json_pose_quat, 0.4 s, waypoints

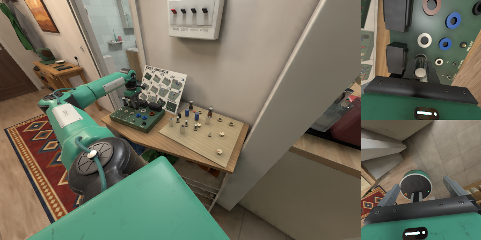R 551 -185 250, 0 0 -100, 0 -100 0, 110. L 307 833 100, 0 0 -100, -89 -45 0, 28. Base. Head 52 40. Camera 106 70 566, 47 60 -64, 79 -62 0
{"right": {"position": [0.551, -0.185, 0.250], "rotation": [0.001, 1.000, 0.000, -0.001], "gripper": 0.110}, "left": {"position": [0.307, 0.833, 0.100], "rotation": [0.001, 0.852, -0.524, 0.002], "gripper": 0.028}, "base": [0.000, 0.000, 0.000], "head": [0.906, 0.697]}

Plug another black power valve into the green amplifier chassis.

{"right": {"position": [0.551, -0.186, 0.250]}, "left": {"position": [0.307, 0.833, 0.102], "rotation": [-0.002, 0.852, -0.524, 0.002], "gripper": 0.043}}
